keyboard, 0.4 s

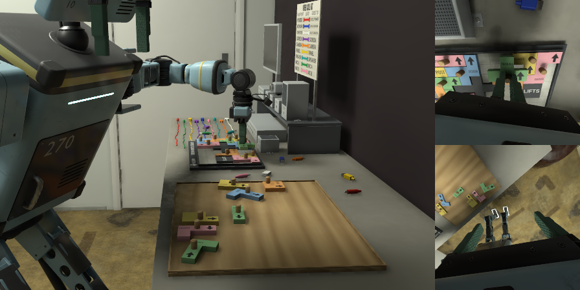R -150 30 770, 0 100 0, -36 0 -93, 110. L 88 377 1579, 0 100 0, -19 0 -98, 12. Base. Camera 444, 0 24 97, 100 0 0

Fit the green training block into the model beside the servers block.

L> f18 x12
